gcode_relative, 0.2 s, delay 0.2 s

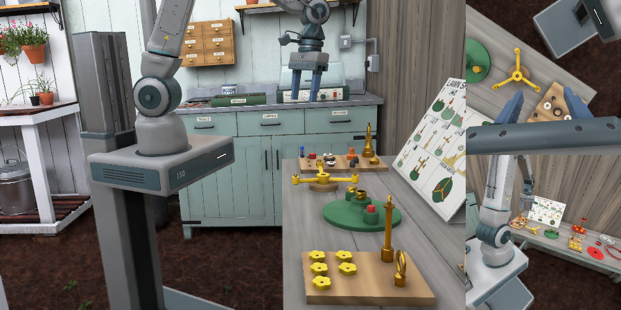R 418 201 244, -11 -13 -99, -89 46 4, 65. Base. Camera 810 -814 365, -52 82 -25, 85 52 -7

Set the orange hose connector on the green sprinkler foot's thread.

G91 G1 X7.5 Y39.3 Z-4.4 A1.8 B-2.0 C-0.8 S61.3
